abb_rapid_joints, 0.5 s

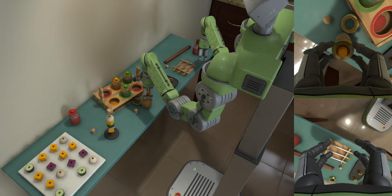R joints 41 -15 85 42 122 145 -36, 403 -475 138, -1 0 -100, -47 88 0, 60, tips 18 -38 147, 18 38 147, -18 38 147, -18 -38 146. L joints -24 7 42 64 61 -150 -148, 512 8 93, 0 0 -100, 60 -80 0, 42, tips 19 28 145, 18 -29 146, -18 -26 145, -18 26 145. Torso joints 758. Base. Camera -82 908 1131, 39 -59 -70, -82 -57 3
T_ROB_R: MoveAbsJ [40.6,-15.2,84.5,41.6,122.0,144.6,-36.0], vmax, fine, tool0;
T_ROB_R: g_MoveTo 59.8;
T_ROB_R: Set_thumb [18.3,-37.8,146.9];
T_ROB_R: Set_index [18.4,38.0,146.7];
T_ROB_R: Set_middle [-18.4,37.8,146.7];
T_ROB_R: Set_ring [-18.4,-37.7,146.5];
T_ROB_L: MoveAbsJ [-23.9,7.5,42.5,63.8,61.4,-149.9,-147.8], vmax, fine, tool0;
T_ROB_L: g_MoveTo 41.7;
T_ROB_L: Set_thumb [19.0,28.5,145.3];
T_ROB_L: Set_index [18.4,-29.2,145.9];
T_ROB_L: Set_middle [-18.4,-26.4,145.3];
T_ROB_L: Set_ring [-18.4,26.0,145.1];
Set_torso [757.6];
Set_base [0.0,0.0,0.0];

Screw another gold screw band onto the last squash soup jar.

T_ROB_R: MoveAbsJ [40.6,-15.2,84.4,41.7,122.1,144.5,-36.0], vmax, fine, tool0;
T_ROB_R: g_MoveTo 60.3;
T_ROB_R: Set_thumb [18.3,-38.6,146.9];
T_ROB_R: Set_index [18.4,38.6,146.9];
T_ROB_R: Set_middle [-18.4,37.3,146.8];
T_ROB_R: Set_ring [-18.4,-38.1,146.0];
T_ROB_L: MoveAbsJ [-24.0,2.7,54.4,53.0,55.0,-141.9,-94.0], vmax, fine, tool0;
T_ROB_L: g_MoveTo 26.7;
T_ROB_L: Set_thumb [18.3,-5.0,130.9];
T_ROB_L: Set_index [20.4,18.7,120.8];
T_ROB_L: Set_middle [-16.4,16.5,123.1];
T_ROB_L: Set_ring [-16.4,-16.9,123.2];
Set_base [-0.2,-0.1,0.0];
